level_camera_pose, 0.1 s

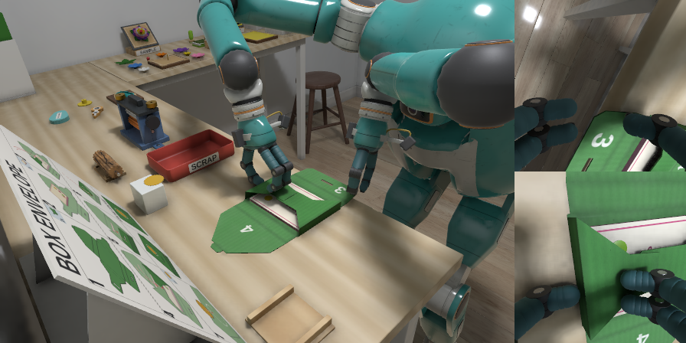R -7 422 614, 17 95 -25, 60 -30 -74, 33, tips 0 -26 130, 12 24 131, -12 25 131. L 162 437 603, -26 91 -33, -37 -41 -83, 37, tips 0 28 130, 12 -27 131, -12 -26 131. Base. Camera 436, -4 53 85, 100 7 0
R498606404517595475560470426033t500500500i500500500m500500500 L541609401474591467463459417037t500500500i500500500m500500500 B500500500

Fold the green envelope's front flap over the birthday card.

R498607404517596476560471426035i500502503m500501501
